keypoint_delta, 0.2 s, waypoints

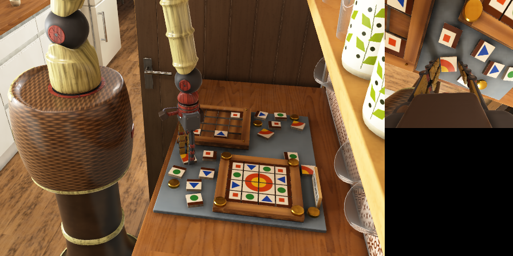R -10 805 1051, 0 100 0, 30 0 -95, 52. Base. Camera 843, 0 55 83, 100 0 0

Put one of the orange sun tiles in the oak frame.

R500500500504500486495500514 B500500500
